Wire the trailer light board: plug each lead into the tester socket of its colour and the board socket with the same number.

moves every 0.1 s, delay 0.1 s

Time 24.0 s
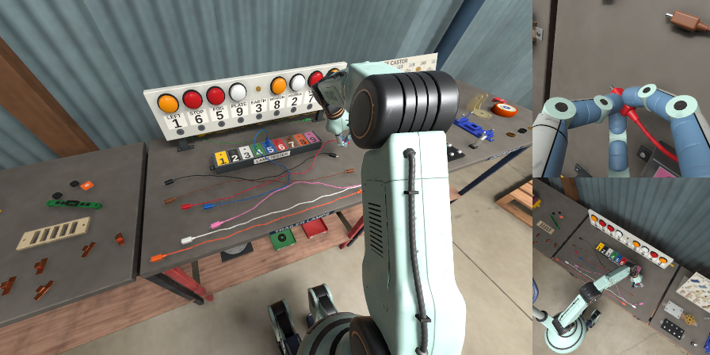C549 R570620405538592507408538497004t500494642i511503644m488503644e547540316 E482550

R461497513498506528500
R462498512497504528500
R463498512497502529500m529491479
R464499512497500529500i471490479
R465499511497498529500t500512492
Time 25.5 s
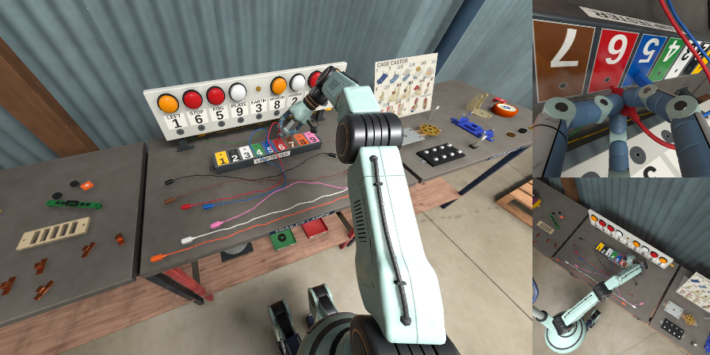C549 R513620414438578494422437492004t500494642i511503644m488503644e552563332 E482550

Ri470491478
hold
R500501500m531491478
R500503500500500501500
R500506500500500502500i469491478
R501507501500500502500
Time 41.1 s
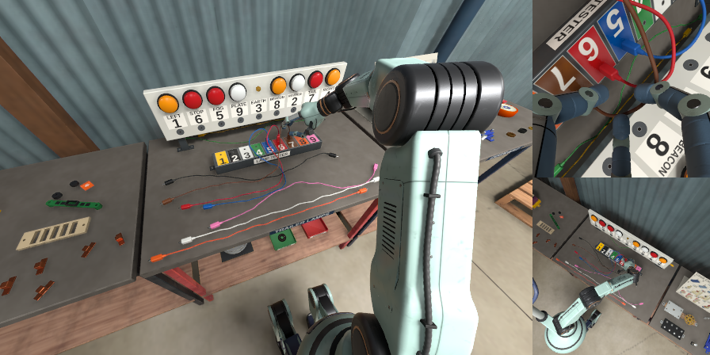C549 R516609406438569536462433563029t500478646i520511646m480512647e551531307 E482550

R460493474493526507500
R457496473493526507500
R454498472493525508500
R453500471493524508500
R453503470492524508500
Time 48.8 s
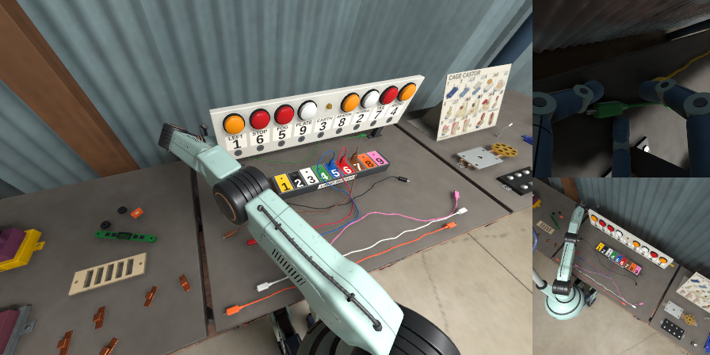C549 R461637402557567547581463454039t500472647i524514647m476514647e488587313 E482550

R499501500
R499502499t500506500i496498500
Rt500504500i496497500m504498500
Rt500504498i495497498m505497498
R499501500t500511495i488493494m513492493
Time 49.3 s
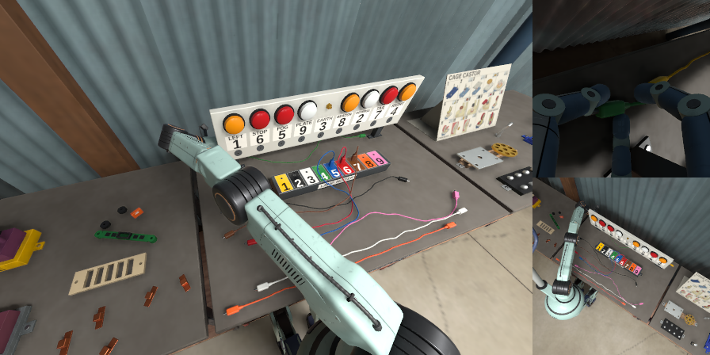C549 R461638402557567547581463454025t500480647i518510646m482511647e488587313 E482550

Rt500513494i485491492m516490491
R499502499t500510496i490494495m511493494
Rt500506498i496498499m507492496
R500500500t500504499i502502502m504492498
Rt500502500i504503503m501492499
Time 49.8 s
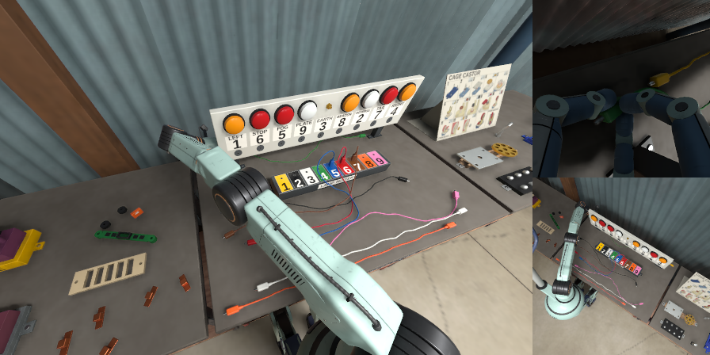C549 R461638401557567547581463454009t500486645i507504641m489510645e487587312 E482550

Rt500501500i506503503m499494499
Rt500505502i506503503m505495501
Rt500509500m506494499
Rm506493498
Rt500507498
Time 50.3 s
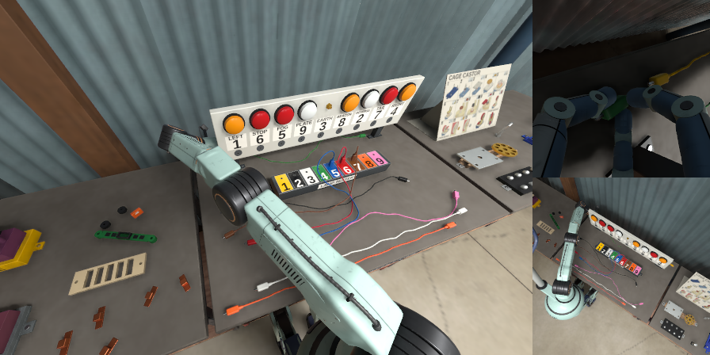C549 R461638401557567547581463454014t500487648i513508645m488510648e488587312 E482550

Rm505491497
hold
hold
hold
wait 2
R497498497500497498500
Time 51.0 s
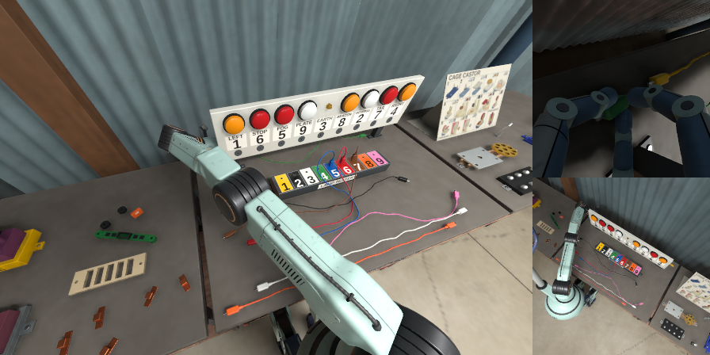C549 R461638401557567547581463454014t500487648i514508645m487511648e488587312 E482550

R493495494500495497500
R490492490500492496500
R488492486500490495500
R486491482500487495500
R486491478499485495500
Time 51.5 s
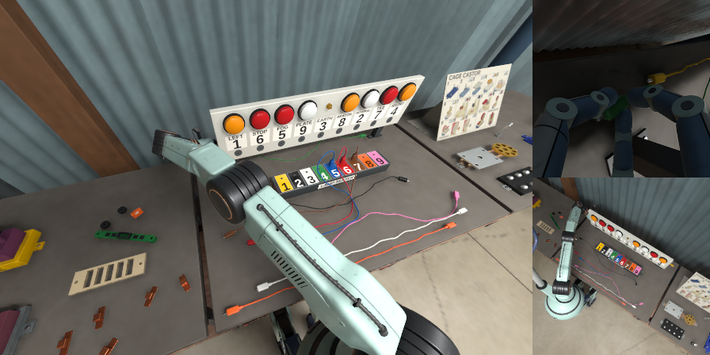C549 R455634395554563556584457468014t500487648i514508645m487510648e487574307 E482550

R486491474498484496500
R488492471498483497500
R490494469497482499500
R492496466496481500500
R494499464495481502500
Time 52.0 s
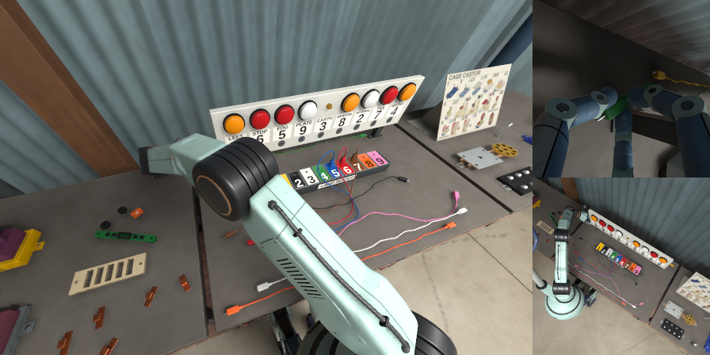C549 R450631382538562568588452495014t500487648i514508645m487510648e492551297 E482550

R495500462494481505500
R497500461492481507500
R497500461491481509500
R497498462491482512500
R497494465491482514500
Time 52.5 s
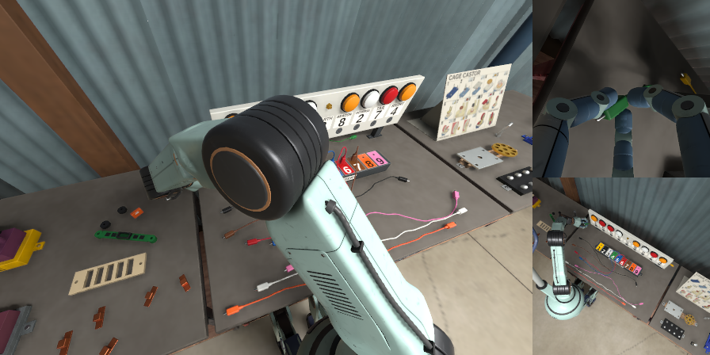C549 R446631359501574567588467535014t500487648i514508645m487510648e506531286 E482550

R496488469491482515500
R495482474492483516500
R495475479493483516500
R495469483495483516500
R497463486498482516500
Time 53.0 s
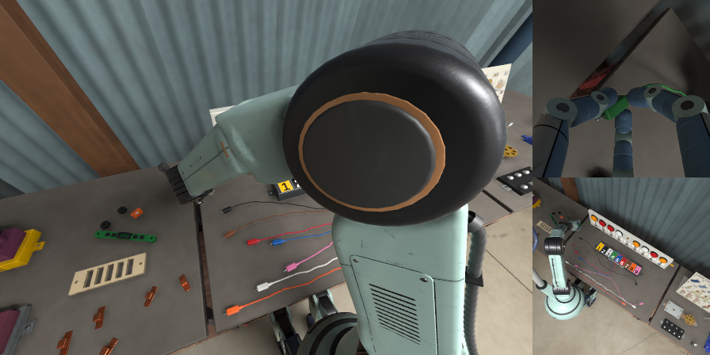C549 R443622345463577553578495562014t500487648i514508645m487510648e525518278 E482550

R499459489500481515500
R502456490502481514500
R506455490504482512500
R510454490506482510500
R513454490507482509500
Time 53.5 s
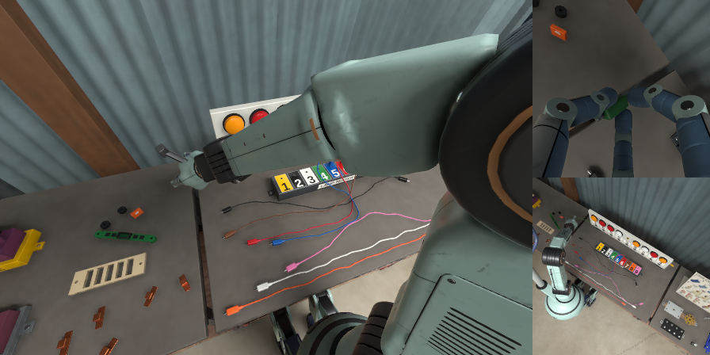C549 R443598339430562537552509585014t500487648i514508645m487510648e542511267 E482550

R517455489507483508500
R519457488508484507500
R522457486508485507500
R524459486509486506500
R525460485509486506500
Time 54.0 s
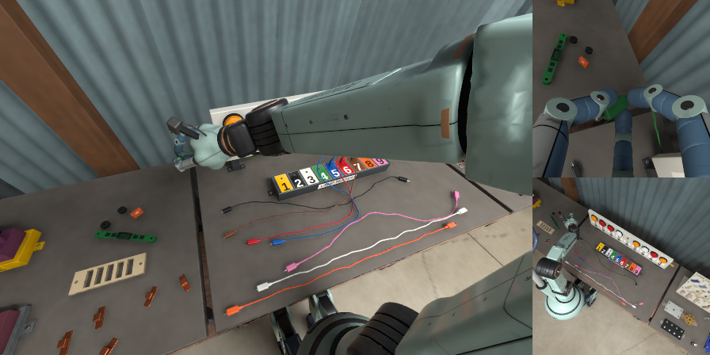C549 R453574331414546521524501597014t500487648i514508645m487510648e553508253 E482550

R525460483510487506500
R525461483510488506500
R526462481510489506500
R525462480510489507500
R524462479511490508500
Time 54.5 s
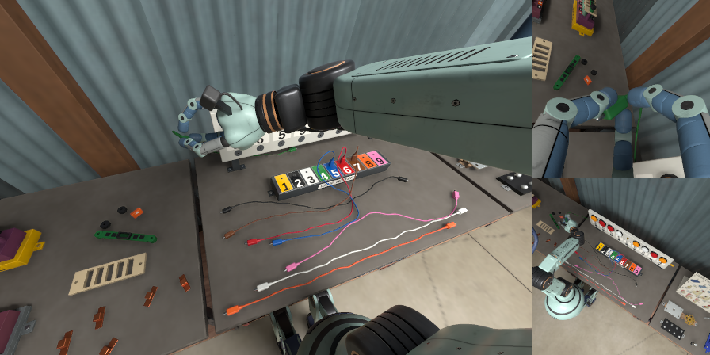C549 R467553321406533508502483599014t500487648i514508645m487510648e555508237 E482550

R523461479511491509500
R521463478511491509500
R518466480511492508500
R515469482511494508500
R512474484509495508500
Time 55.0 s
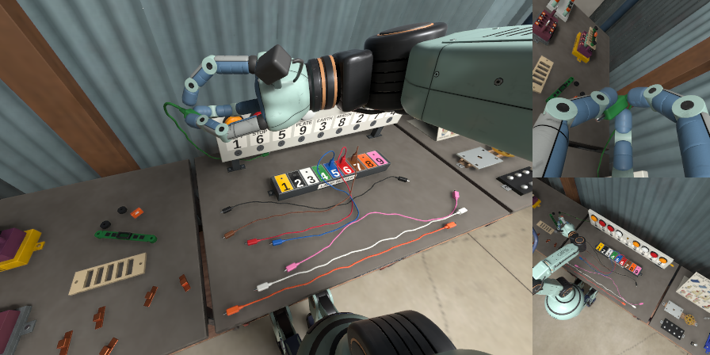C549 R478533309402518498491463592014t500487648i514508645m487510649e551510225 E482550

R510478486508496507500
R507483490506497505500
R505487491505497504500
R503493495503498503500
hold
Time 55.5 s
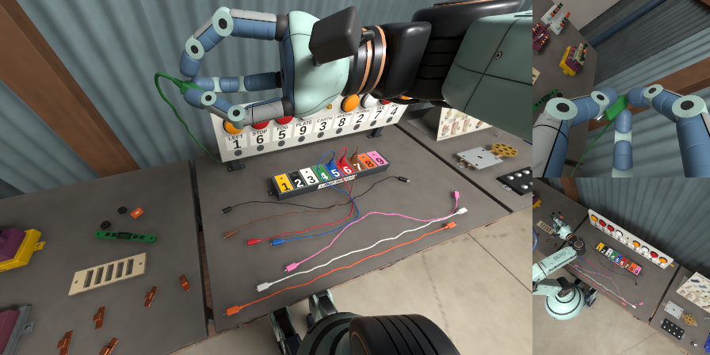C549 R483523303401509494490451586014t500487648i514508645m487510649e548511221 E482550

hold
hold
B498499500
B494495500
B488489500
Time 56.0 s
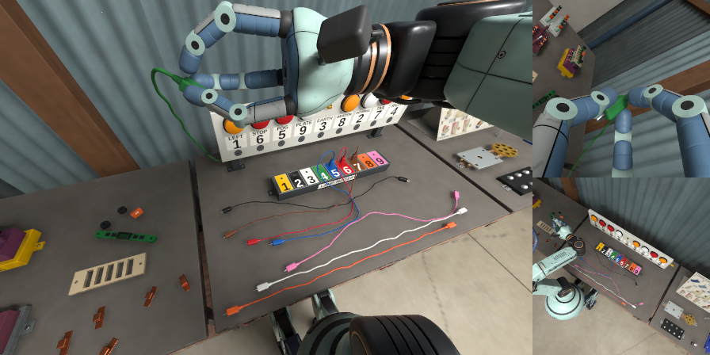C550 R483523303401508493490450586014t500487648i514508645m487510649e548511220 E482550

B482482500
B476477500
B470473500
B466470500
B464467500
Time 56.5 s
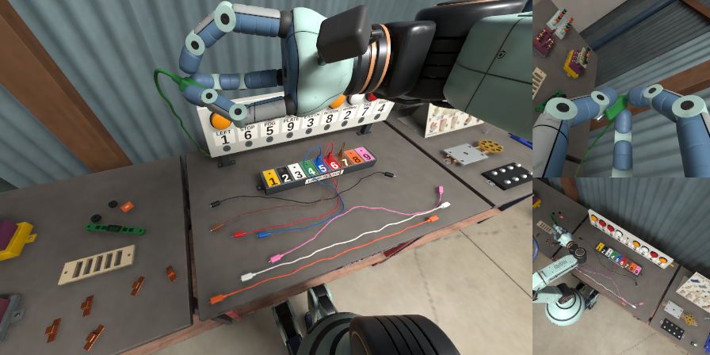C549 R483523303401508493490450586014t500487648i514508645m487510649e548511221 E482550

B462465500
B461464500
B462465500
B464466500
B467469500
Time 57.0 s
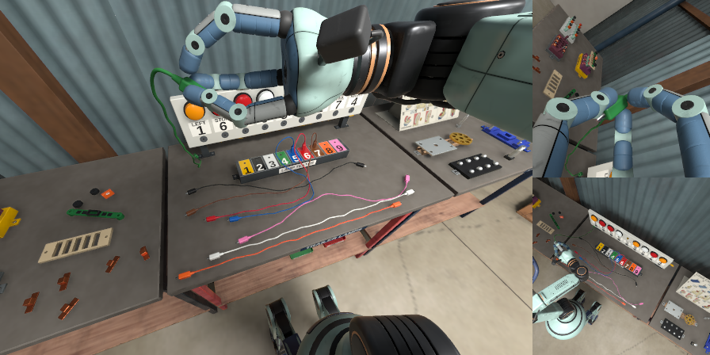C549 R483523303401508493490450586014t500487648i514508645m487510649e547511221 E482550

B471473500
B476478500
B482484500
B488490500
B494495500
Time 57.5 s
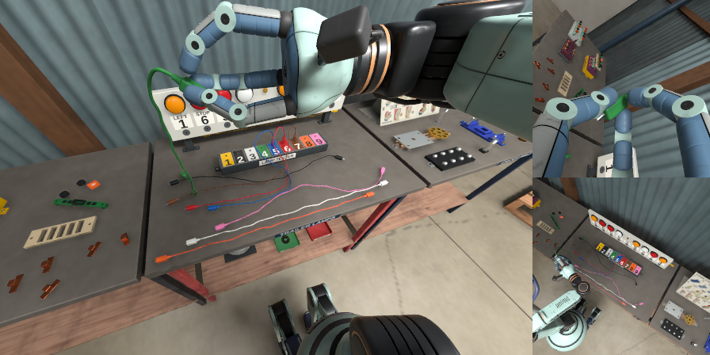C549 R483523303401508493490450586014t500487648i514508645m487510649e548511221 E482550

hold
hold
hold
hold
hold
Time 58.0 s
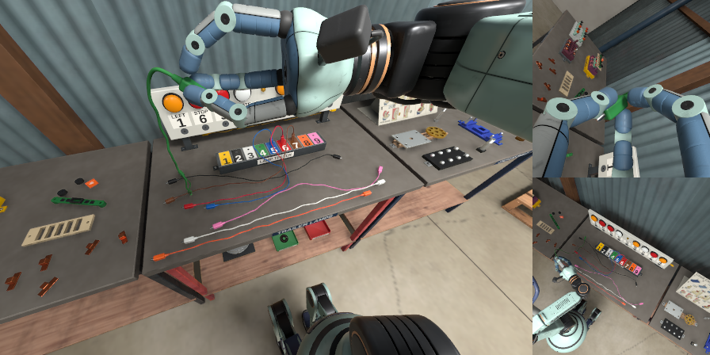C549 R483523303401508493490450586014t500487648i514508645m487510649e548511221 E482550

hold
hold
hold
hold
hold
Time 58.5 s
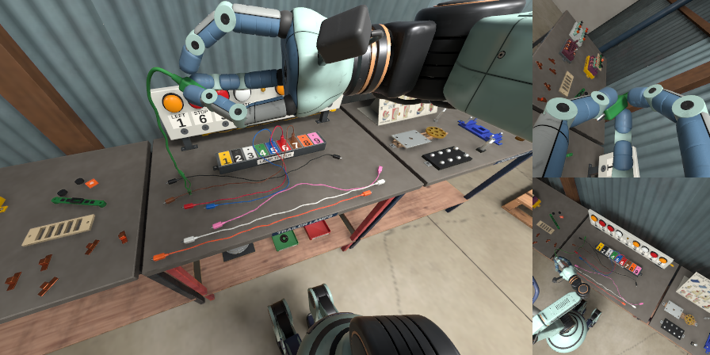C549 R483523303401508493490450586014t500487648i514508645m487510649e548511221 E482550

hold
hold
hold
hold
hold
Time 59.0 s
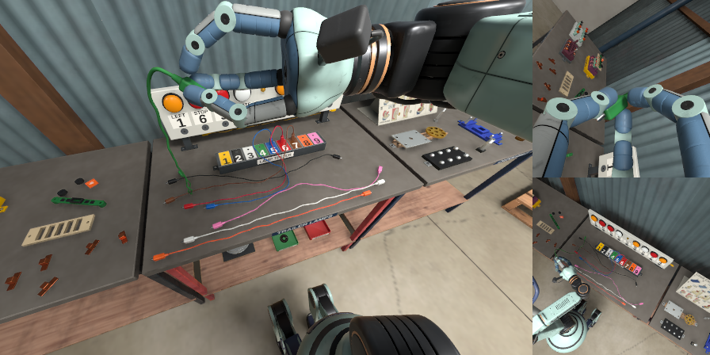C549 R483523303401508493490450586014t500487648i514508645m487510649e548511221 E482550

R505507504501497497500
R510515510502494494500
R516523516503492492500
R522528519503491491500
R529532522503491490500
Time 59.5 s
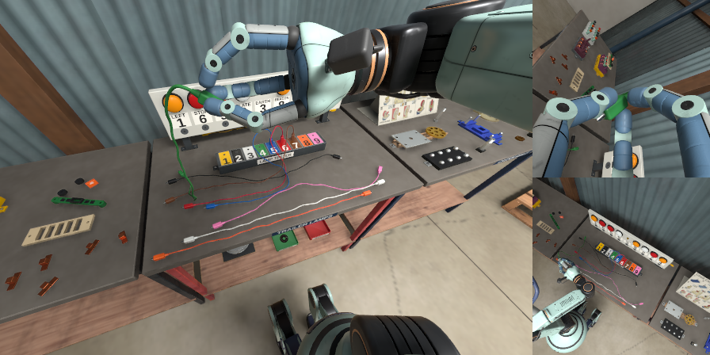C549 R490532308403519483476449582014t500487648i514508645m487510649e545509233 E482550

R534535525502491490500
R536536526501491491500
R537537526501492492500
R538538526501494493500
R538537525501495494500
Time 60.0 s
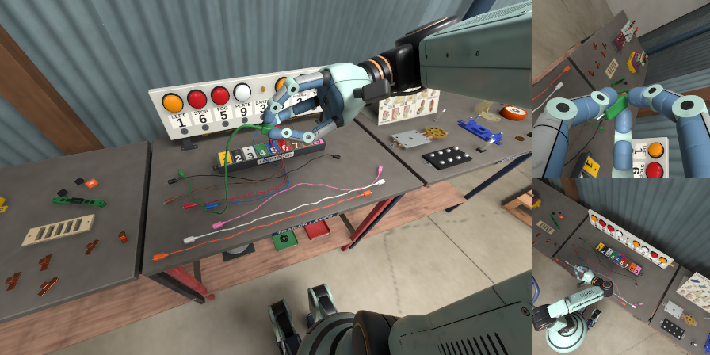C549 R509552322411534471456452576014t500487648i514508645m487510649e545509259 E482550

R537538525501495494500
R537539525501496494500
R536539525501497494500
R536540524502497494500
R535540524502497495500
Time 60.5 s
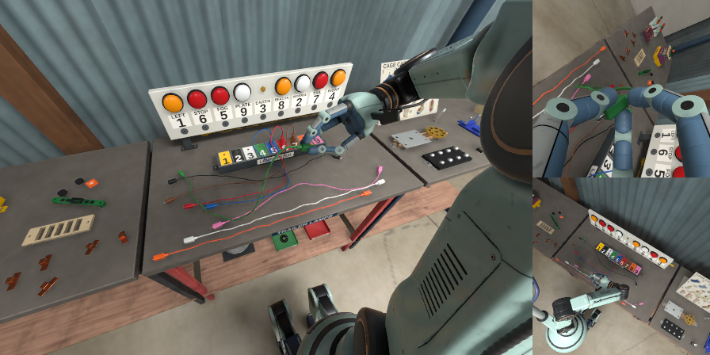C549 R529573335417543465446455571014t500487648i514508645m487510649e553515282 E482550

R534540525502497495500
R534540526503498494500
R534539527503498494500
R532538528503498494500
R531539531503498494500
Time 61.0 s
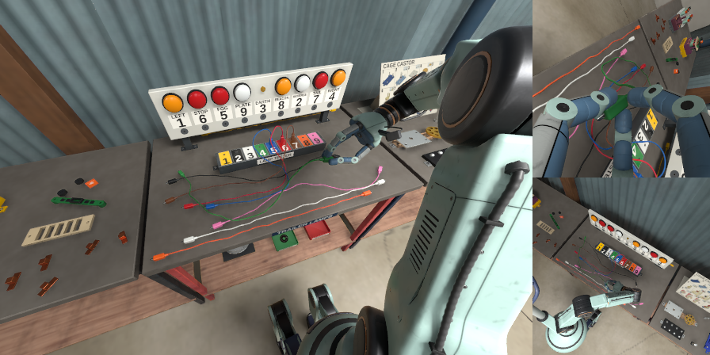C549 R547595350423552463439457567014t500487648i514508645m487510649e564526301 E482550

R530539532503499494500
R528540532503499494500
R525540532503499494500
R522541532503500494500
R519542530503501494500
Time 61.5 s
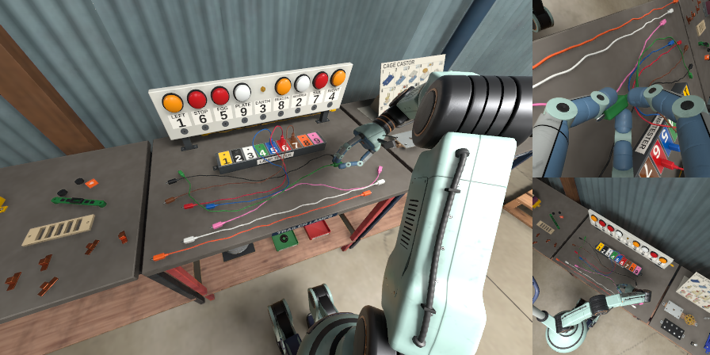C549 R561614365429560463433460563014t500487648i514508645m487510649e573544317 E482550

R515540526503501495500
R509536520502500496500
R505532513502500497500
R502526507
R501519503501501499500
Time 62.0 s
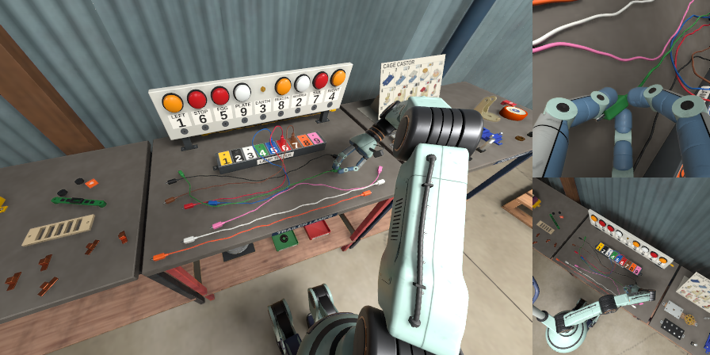C549 R567634376434566465431463562014t500487648i514508645m487510649e577558325 E482550

R500511501
hold
hold
hold
hold
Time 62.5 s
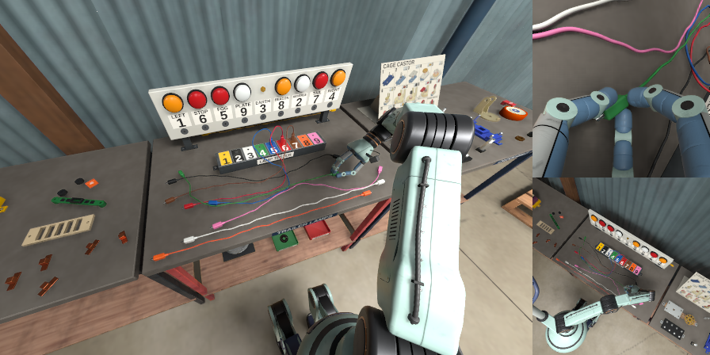C549 R567638377434567466431463562014t500487648i514508645m487510648e578559326 E482550

Rt500504498m504494497
R500500500t500501499m501498499
Rt500499500i501501500m499500500
R500499500t500497500i503502500m497501500
R501498501t500495500i505503500m495502500
R502496501500501500500t500488499i508504501m492503499
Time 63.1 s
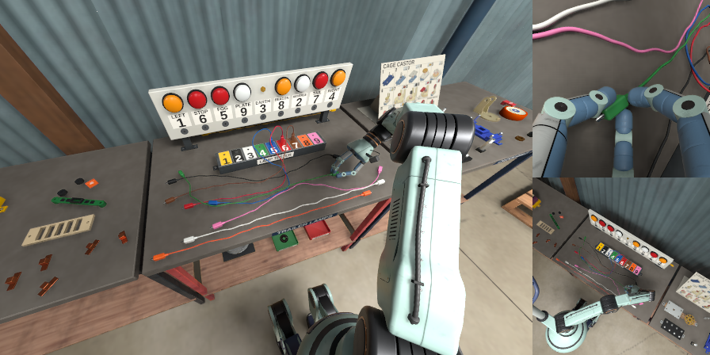C549 R567638377434567466431463562019t500484648i515509645m485511649e578559326 E482550

R504492502498504499500t500492499i505503502m495501499
R505488503496508497500t500496499i501501502m497499499
R503482503494513495500t500501499
R498476502492517493500m500499499
R490472500490520492500
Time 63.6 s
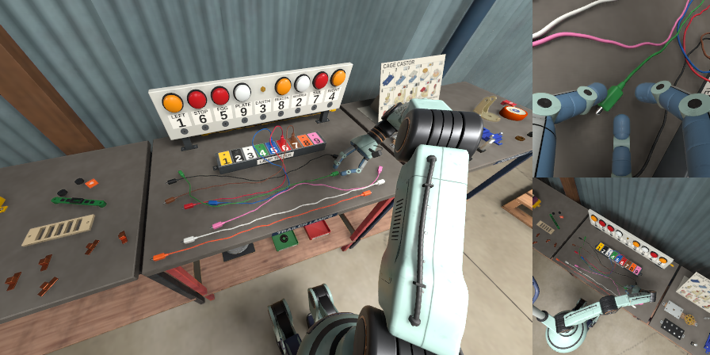C549 R568630378433569473442473577030t500477647i520512647m480512647e577553322 E482550

R481472498489523491500
R472472496489524491500
R467473494490525491500
R462475494491525492500
R457476492491525493500
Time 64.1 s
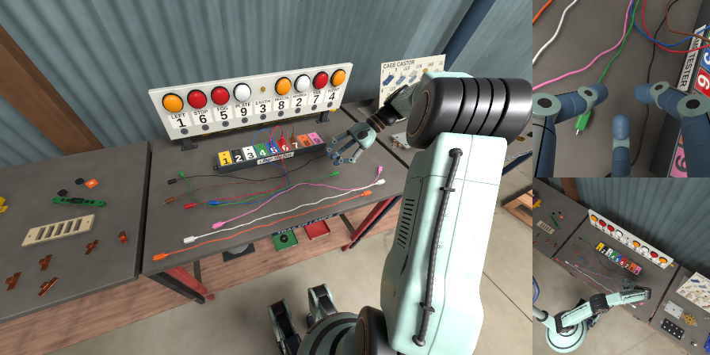C549 R553615376436576489479497598030t500477646i519511647m480512647e565533309 E482550

R453478491492526494500
R451479491493526495500
R449481490494525497500
R448483491495525499500
R447486491495525500500
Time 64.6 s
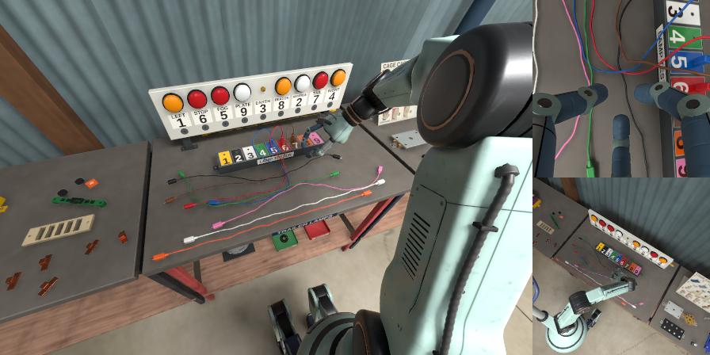C549 R530606372441581506522509597030t500477646i519511647m480512647e551518289 E482550

R446488491494525502500
R446491492493524505500
R446494493493524506500
R445498494492524507500
R445501495492523509500
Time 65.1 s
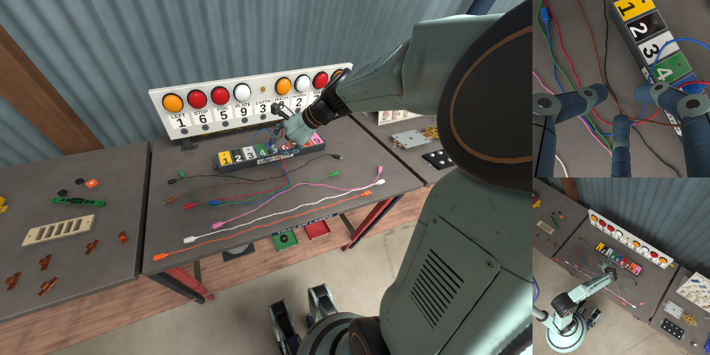C549 R501601367444579523562522575030t500477646i519511647m480512647e545513276 E482550

R446504496491523510500
R446507496490523510500
R446510497490522510500
R446512497490521511500
R448514498489521512500
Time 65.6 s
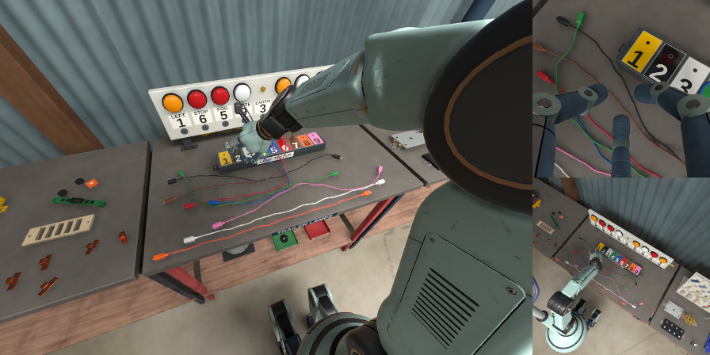C549 R472604365442575533581545538030t500477646i519511647m480512647e539514278 E482550

R448516498489522512500
R449517499489522511500
R450519499489522512500
R451522500490523512500
R454523500490523512500
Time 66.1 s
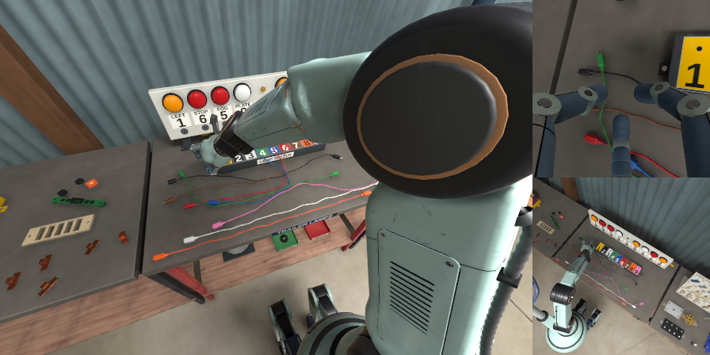C549 R445613364443570542575566493030t500477646i519511647m480512647e527521286 E482550

R458523501491522511500
R465523502492520510500
R473522503494517509500
R480519503495514508500
R486517502496512506500
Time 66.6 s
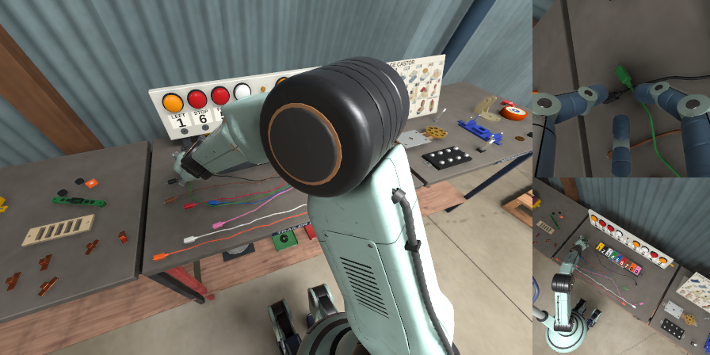C549 R427626364448568552553574458030t500477646i519511647m480512647e512530291 E482550

R492514502497509504500
R497507501
R499502501
hold
R500500500500501500500
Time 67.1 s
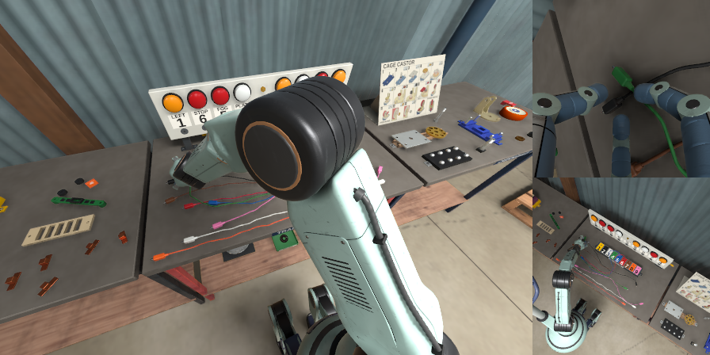C549 R424630365450567555545574450030t500477646i519511647m480512647e509533293 E482550

hold
hold
R490503513
R480505525
R475508530500501500500
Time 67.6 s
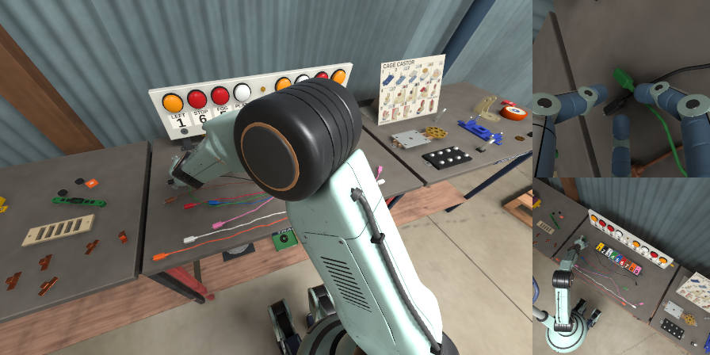C549 R421631369451567555544574450030t500477646i519511647m480512647e506537296 E482550

R476507528
R483508520
R491509511501501500500
R496508505
R499507501
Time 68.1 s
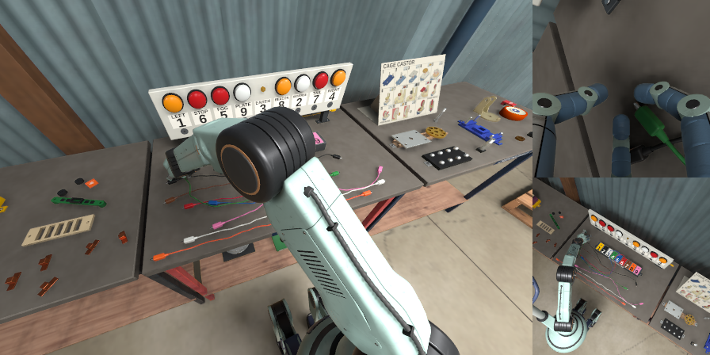C549 R412636379452567556544574449030t500477646i519511647m480512647e500546300 E482550

R503504497
R506502493
R507502490m501502500
R507502490
R507502491
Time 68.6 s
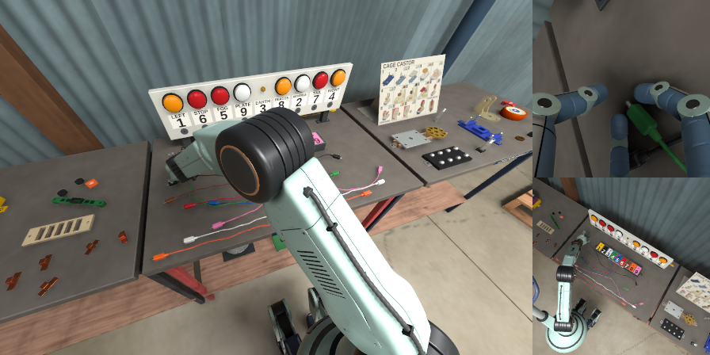C549 R415637376452567557543574449029t500477646i519511647m480509646e501544299 E482550

R507501491500499500500m500504501
R505501494m500505501
R502501498500500500500m500505501
hold
Rm500505501
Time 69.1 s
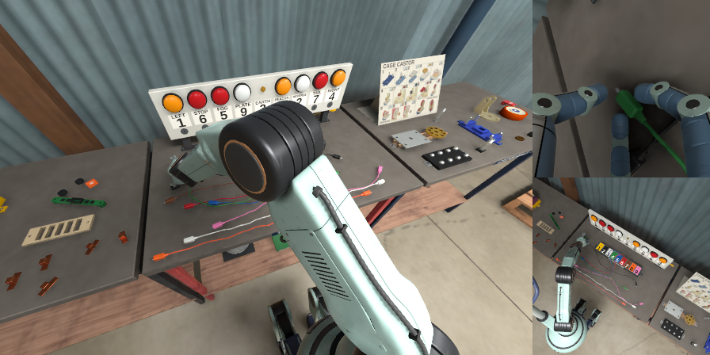C549 R417637374451567556543575449029t500477646i519511647m480510647e502542298 E482550

hold
Rm500505500
Rt500506500i494496500m506500500
R500503500t500512500i490494500m511496500
R500504500t500507500i495497499m506498500
R500504501t500507497i490494495m511495495
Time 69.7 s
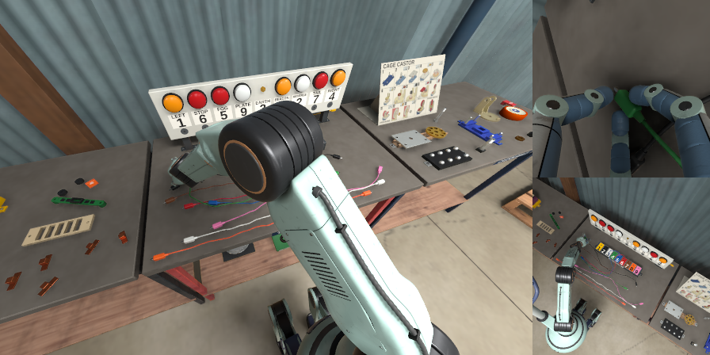C549 R417638373451567556543574449014t500486647i513507647m486506647e502542298 E482550

R500503501t500513492i481489487m520491487
R500503501t500520487i472485479m528487479
R500503500t500517489i470486478m529488479
hold
R499503500t500515491m529490480
